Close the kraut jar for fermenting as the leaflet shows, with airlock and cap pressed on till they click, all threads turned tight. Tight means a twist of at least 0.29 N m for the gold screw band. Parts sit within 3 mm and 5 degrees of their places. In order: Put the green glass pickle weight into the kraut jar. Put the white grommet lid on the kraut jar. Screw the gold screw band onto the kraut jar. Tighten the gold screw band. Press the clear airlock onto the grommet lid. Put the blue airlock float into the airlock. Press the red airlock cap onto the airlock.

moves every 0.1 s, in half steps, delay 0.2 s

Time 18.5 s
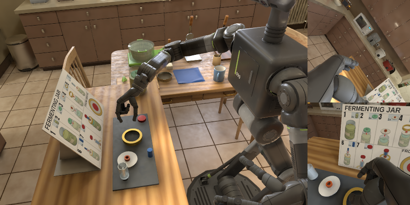C538 R462673434507579439401501489026t515519624i515576625m506543574r490540566l479539559e519645537 L540619328424509565562481576096t515512623i521394624m504394625r487393622l472396602e615679348

R499536401479500498500
R499546416482502499500
R498562441487502500500
R499564468
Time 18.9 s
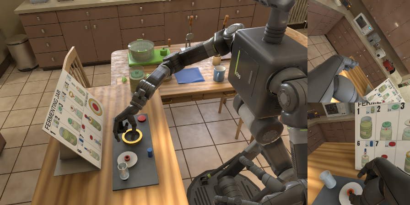C538 R462680413508569429401500489026t515519624i515576625m506543574r490540566l479539559e518654521 L540619327424509565562481576096t515512623i521394624m504394625r487393622l472396602e615679348

R499550488496500501500
R500528500498500501500
R501512504
L501498502
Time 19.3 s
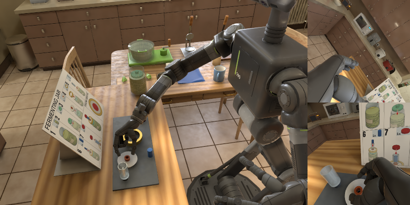C538 R462691408508567426401500489026t515519624i515576625m506543574r490540566l479539559e520659516 L540619328424509565562481576096t515512623i521394624m504394625r487393622l472396602e615679348

hold
hold
hold
hold
hold
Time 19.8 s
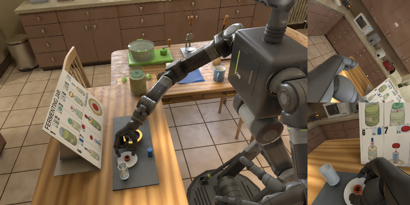C538 R462691409508567426401500489026t515519624i515576625m506543574r490540566l479539559e521659516 L540619328424509565562481576096t515512623i521394624m504394625r487393622l472396602e615679348

R501498504
hold
R501498504
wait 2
R502508499
R503520498t500503500i500498500
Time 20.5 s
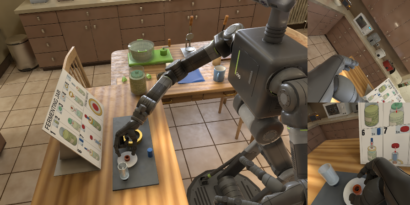C538 R462691409508567426401500489026t515519624i515576625m506543574r490540566l479539559e521659517 L540619328424509565562481576096t515512623i521394624m504394625r487393622l472396602e615679348

R503524498t500506500i500496500
R500518500i500496500
R501510502t500505500i500496500
Rt500504500i500496500
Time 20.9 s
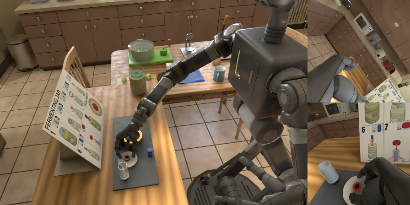C538 R462695408508567426401500489021t515523625i515573625m506543574r490540566l479539559e522661515 L540619328424509565562481576096t515512623i521394624m504394625r487393622l472396602e615679348

Rt500504500i500496500
R500498503t500504500i500496500
Rt500504500i500496500
Rt500504500i500495500
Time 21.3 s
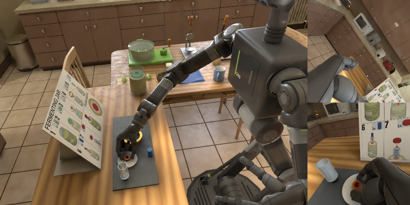C538 R462696408508567426401500489014t515528625i515569625m506543574r490540566l479539559e522661515 L540619328424509565562481576096t515512623i521394624m504394625r487393622l472396602e615679348

Rt499504500i500495500
Rt500504499i500496499
Rt500510497i501491497m500500498r500501498l500500498
R500488503t501516494i502485495m500500497r500500497l501500497
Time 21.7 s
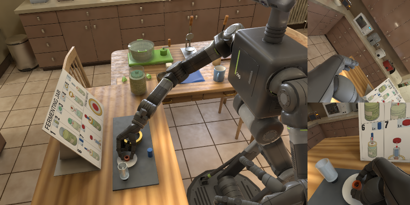C538 R462696408508567426401500489010t515530625i515566626m506543574r490540566l479539559e522661515 L540619328424509565562481576096t515512623i521394624m504394625r487393622l472396602e615679348

R500466503t501517494i502485495m500500497r500500497
R500444517500504500500t502517495i503484495m500500497r500500497l501501497
R504434545500508500500t501513496i502486496m500500497r500500497
R504436575500512500500t500507498i501491498m500500497r500500497l500500498
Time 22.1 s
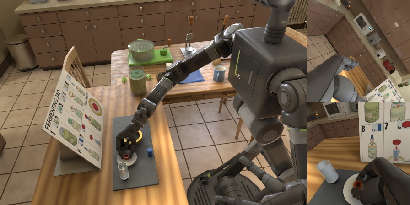C538 R462692409508567426401500490006t515533624i515564625m506544571r490540563l479539557e521659517 L540619328424509565562481576096t515512623i521394624m504394625r487393622l472396602e615679348

R505448596499516498500i501492498m500500497r500500497l500500498
R506460608499518498500t501508498i502490498m500500497l500500498
R504466609500518500500t501511497i502488497m500500497r500501497l500501498
R506466608500518500500t502513496i502487496m500500497l500501498
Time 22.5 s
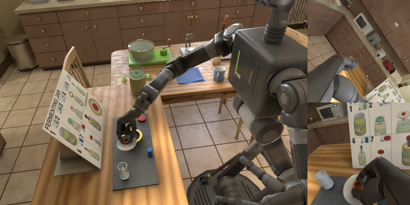C538 R462680424500567426400500500007t515532624i515565625m507544567r490540559l479540553e524657533 L540619328424509565562481576096t515512623i521394624m504394625r487393622l472396602e615679348

R506466608500518500500t502515495i502486495m500501498
R506468608500518500500t502516495i502484495r499501499l500501499
R503468608500516500500m500501499
R504468609500518500500i502485495r499502499
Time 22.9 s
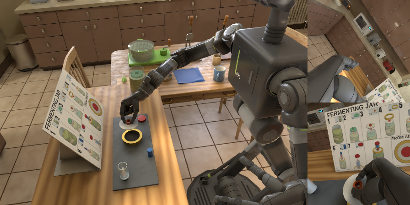C538 R463674447490567427401500513007t515532624i516563625m507544563r490541557l479541551e531653550 L540619328424509565562481576096t515512623i521394624m504394625r487393622l472396602e615679348

R504470609500518500500
R504472609500518500500t501513496i502487496
R504472609500518500500t501512497i501489497
R506472608499518498500t501506498i501494498
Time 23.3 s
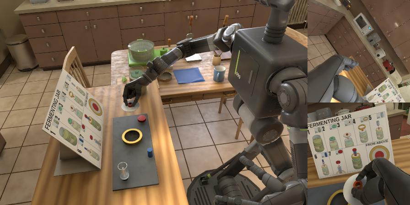C538 R464667469481567428403500526007t515532624i515563625m507545563r490543556l478542551e541645565 L540619328424509565562481576096t515512623i521394624m504394625r487393622l472396602e615679348

R504474609499518498500
R503474608500520500500
R504476609500520500500m500500501
R504476609500518500500
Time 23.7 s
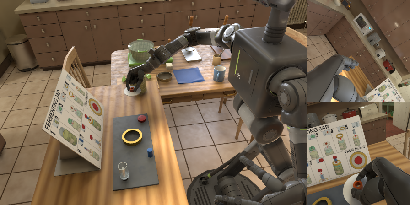C538 R465662492472567431408500538008t516532624i515564625m507545563r490543556l478542551e553633577 L540619328424509565562481576096t515512623i521394624m504394625r487393622l472396602e615679348

R503476610500518500500
R503476608500520500500
R503478608502520499500
R502482603502518499500
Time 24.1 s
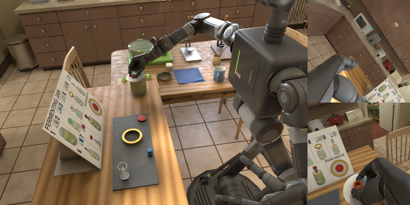C538 R466657514462567436414500551008t516532624i516564625m507545563r490543556l478542551e566616584 L540619328424509565562481576096t515512623i521394624m504394625r487393622l472396602e615679348

R501490599500518500500
R502504576500514500500
R501520542
R498526514
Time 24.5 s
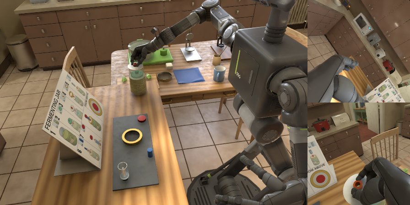C538 R466654536454567441421500562008t516532624i516564625m507545563r490543556l478542551e574602586 L540619328424509565562481576096t515512623i521394624m504394625r487393622l472396602e615679348

hold
R498504497
hold
hold
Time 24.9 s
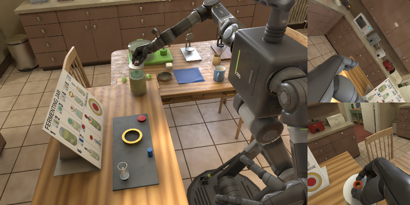C538 R466658539454567442422500563008t516532624i516564625m507545563r490543556l478542551e574603586 L540619328424509565562481576096t515512623i521394624m504394625r487393622l472396602e615679348

hold
hold
R498500497
R496500495
hold
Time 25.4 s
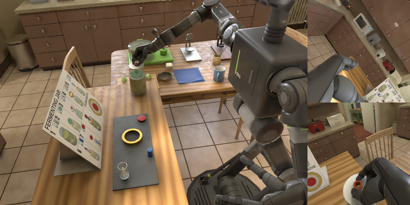C538 R466658539454567442422500563008t516532624i516564625m507545563r490543556l478542551e574603586 L540619328424509565562481576096t515512623i521394624m504394625r487393622l472396602e615679348

hold
hold
R498508497502502499500
R497516492
R498520491502500499500
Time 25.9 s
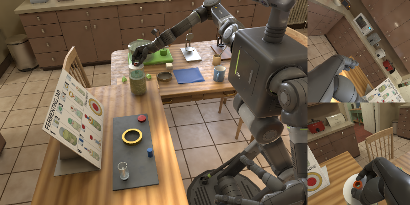C538 R466659538453567443422500563008t516532624i516564625m507545563r490543556l478542551e574604586 L540619328424509565562481576096t515512623i521394624m504394625r487393622l472396602e615679348

R499518496
R499512498
hold
hold
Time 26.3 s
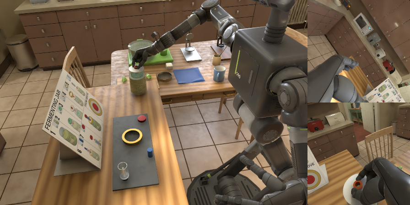C538 R466662537454568443422500563008t516532624i516564625m507545563r490543556l478542551e572606586 L540619328424509565562481576096t515512623i521394624m504394625r487393622l472396602e615679348

hold
Rt500503499i500497499
Rt499500500i500499500
Rt500499500i500501500
Rt500499500i500502500
Rt500498500i500502500
Rt500497500i500503500
Rt500494500i500504500m500499504r500499504l500499503
Rm500499507
Rt500496500m500499507r500498507l501498506
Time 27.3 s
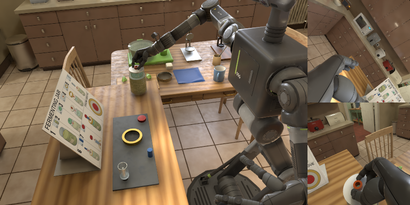C538 R466662537454568443422500563014t515528624i515568625m507545564r490543556l478542551e572606586 L540619328424509565562481576096t515512623i521394624m504394625r487393622l472396602e615679348

Rm500500505l500499503
R499488498r500501503l500500503
R499470498m500500502r500500502l500500502
R497454482504494499500t500493500i500506500r500500502
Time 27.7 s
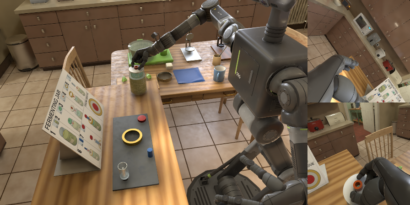C538 R466662537454568443422500563019t515523624i515571625m507544572r490541563l478540557e572606586 L540619328424509565562481576096t515512623i521394624m504394625r487393622l472396602e615679348

R494450452512486496500t500488500i500512500m500500502
R493462420517476492500t500484500i500516500r500499501l501500501
R493484400522470489500t500483500i500517500
R493500390524468489500t500482500i500517500e429600478
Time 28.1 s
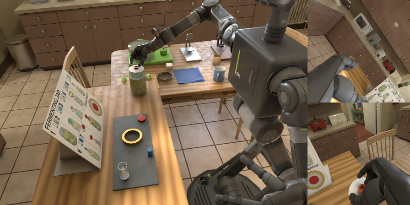C538 R466654531458572444419498558032t515514624i515580625m507544574r490541565l478540558e570608585 L540619328424509565562482576096t515512623i521394624m504394625r487393622l472396602e615679348

R492506389524466489500t500482499i500514499l500499501e414596462
R491506387524466489500i500511498
R492508389524466489500t500494499
R495510389526468491500
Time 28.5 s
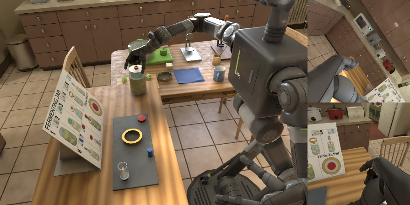C538 R465654510477583449407497537067t515491624i515601625m507544574r490540566l478539560e553628578 L540619328424509565562481576096t515512623i521394624m504394625r487393622l472396602e615679349

R496512388527468492500
R496514388526468495500
R496516388524468499500
R497518390524468502500
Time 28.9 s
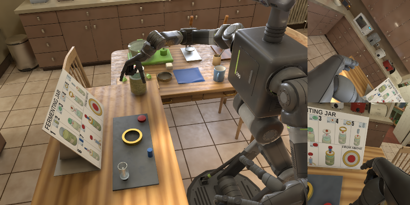C538 R465656487493592462401499514072t515488623i515605623m507544574r490540566l478539560e534637562 L540619328424509564562481576096t515512623i521394624m504394625r487393622l472396602e615679349

R499520391525468504500
R498524394525468504500
R499530396527466502500
R499542401527466502500
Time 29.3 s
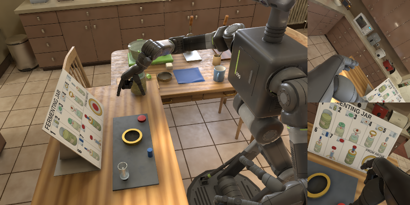C538 R465661465499598479400497491072t515488623i515606623m507544574r490540566l478539560e520639544 L540619328424509564562481576096t515512623i521394624m504394625r487393622l472396602e615679349

R499556411525466504500
R500568430520474503500
R501574452510488503500
R500580470e508540471
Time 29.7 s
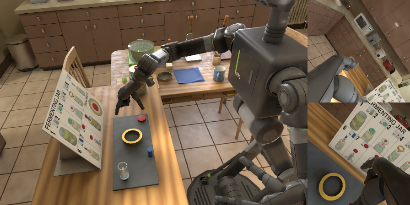C538 R464671446501600498406500467072t515488623i515606623m507544574r490540566l478539560e513640527 L540619327424509564562481576096t515512623i521394624m504394625r487393622l472396602e615679349

R501580484e515544484
R501568494
R502546499
R501524502
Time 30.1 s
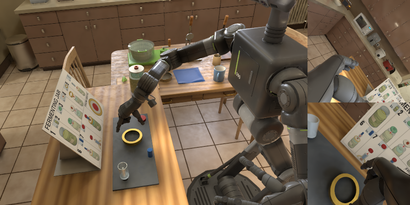C538 R464685440500600500407500464072t515488623i515606623m507544574r490540566l478539560e514646523 L540619328424509565562481576096t515512623i521394624m504394625r487393622l472396602e615679348

R501508502
hold
hold
hold
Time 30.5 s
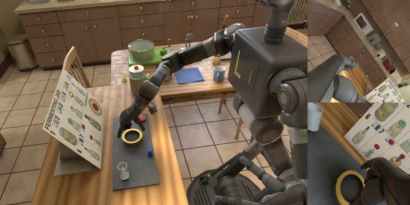C538 R464692439500600500407500464072t515488623i515606623m507544574r490540566l478539560e516649522 L540619328424509565562481576096t515512623i521394624m504394625r487393622l472396602e615679348

hold
R501498504
R502498506
hold
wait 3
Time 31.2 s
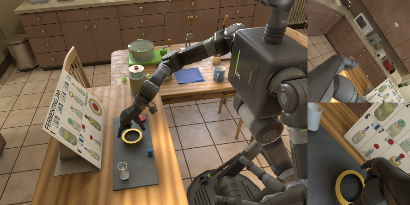C538 R464692440500600500407500464072t515488623i515606623m507544574r490540566l478539560e516649523 L540619328424509565562481576096t515512623i521394624m504394625r487393622l472396602e615679349

Ri501500500m499500502
Ri504500501m499503518
Ri506500501m498520539
Ri507500501m499544545
Rm501553529
Rm502540510
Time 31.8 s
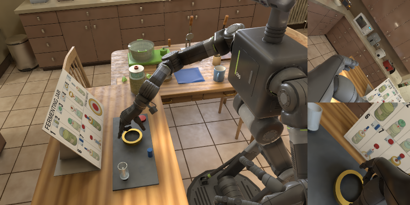C538 R464692440500600500407500464082t515488623i521606624m504564616r490540566l478539560e516649523 L540619328424509565562481576096t515512623i521394624m504394625r487393622l472396602e615679349

Rm501521500
hold
hold
R501508502
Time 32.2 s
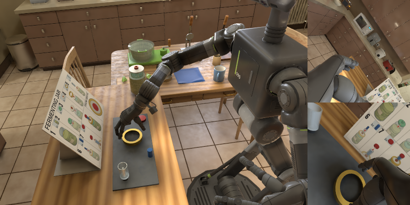C538 R464692440500600500407500464096t515488623i524604625m506605625r490540566l478539560e516649523 L540619328424509565562481576096t515512623i521394624m504394625r487393622l472396602e615679349

R503522500t500501501i500498501m500498500
R502530499t500504501i500495500m500495500
R500526500500498500500t500506501
R501516502t500507501i500496500m500495500
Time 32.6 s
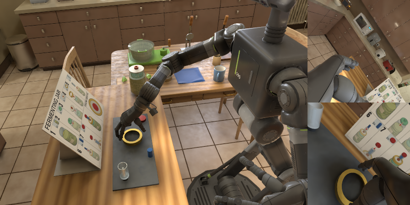C538 R465696439500600500407500464096t515489623i523601626m506603625r490540566l478539560e517651523 L540619328424509565562481576096t515512623i521394624m504394625r487393622l472396602e615679349

Rt500504501i500494500m500495500
Rt500500501i500498500m500495500
Rt500503502i500498501m500499500
Rt500509502i500497501m500498500r500501498l501501498
